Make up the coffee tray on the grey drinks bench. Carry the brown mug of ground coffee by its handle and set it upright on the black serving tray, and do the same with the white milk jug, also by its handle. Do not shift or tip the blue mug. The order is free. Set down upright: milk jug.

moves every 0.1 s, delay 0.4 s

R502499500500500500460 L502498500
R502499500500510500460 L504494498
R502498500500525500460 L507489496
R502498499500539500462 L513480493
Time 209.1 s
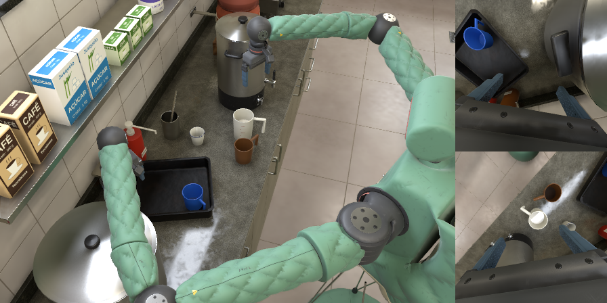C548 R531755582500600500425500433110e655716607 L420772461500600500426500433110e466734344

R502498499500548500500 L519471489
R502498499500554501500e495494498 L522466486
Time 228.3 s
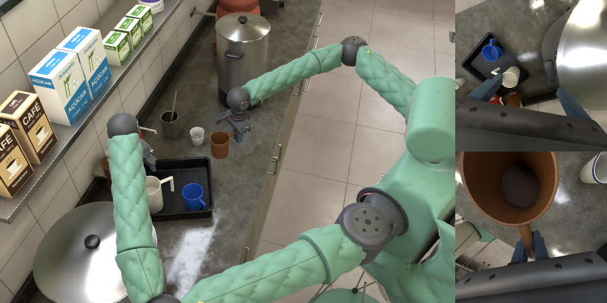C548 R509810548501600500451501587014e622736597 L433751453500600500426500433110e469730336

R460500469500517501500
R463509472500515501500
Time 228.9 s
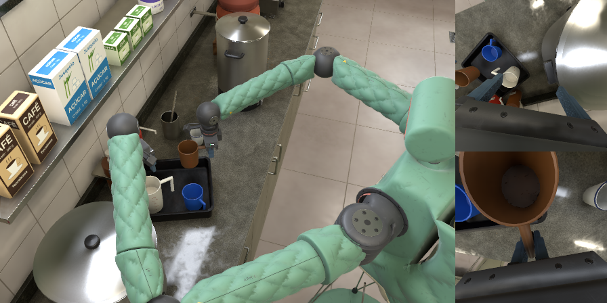C548 R484810530500600500485500599014e598738583 L433751453500600500426500433110e469731336

R501523500
R502515500
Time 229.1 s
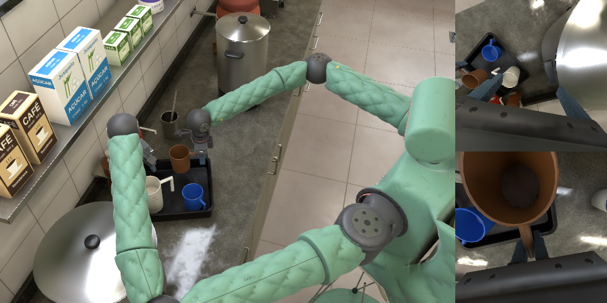C548 R476815524501600500494500600014e591741577 L433751453500600500426500433110e469731336

R502510499
hold
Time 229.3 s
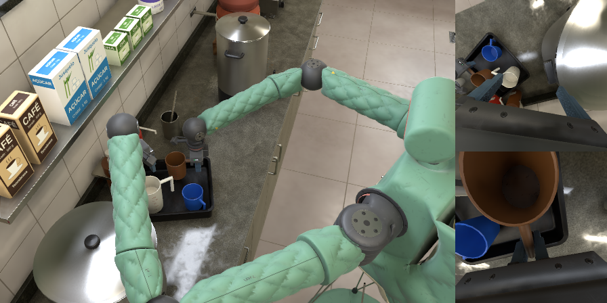C548 R473823522500600500497500600013e588745574 L433751453500600500426500433110e469730337

R501500500
hold
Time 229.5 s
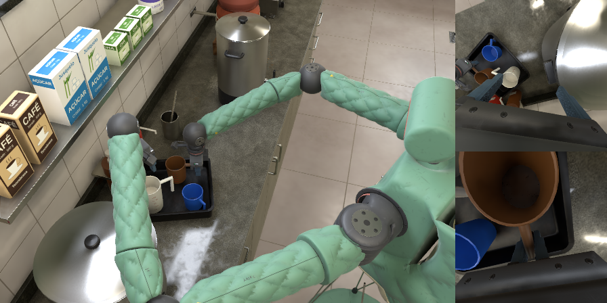C548 R473828522500600500497500600013e587748573 L433751453500600500426500433110e469730337

hold
hold
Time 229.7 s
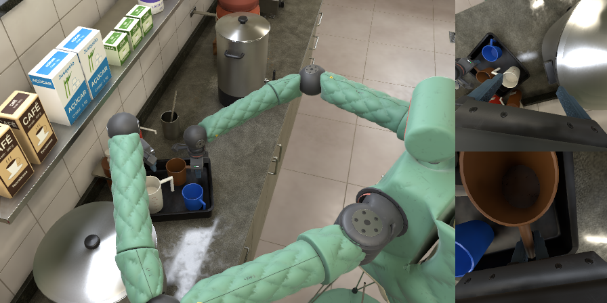C548 R473831522500600500497500600013e587750573 L433751453500600500426500433110e469730336

R502499500500500499531 L502498500
hold
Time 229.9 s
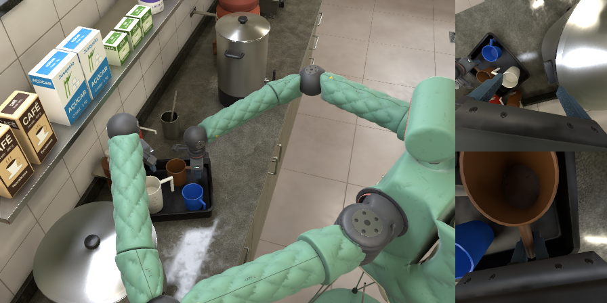C548 R473831522500600500497500600014e587750573 L433751453500600500426500433110e469730336

hold
hold
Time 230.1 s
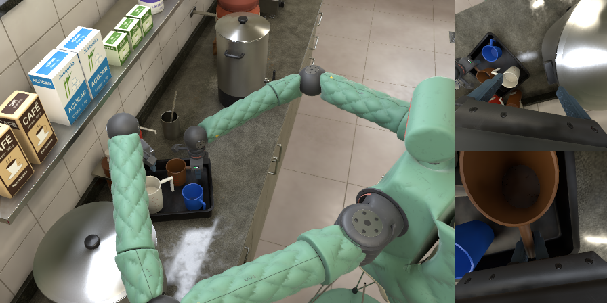C548 R473831522499600500497500600014e587750573 L433751453500600500426500433110e469730337

hold
hold
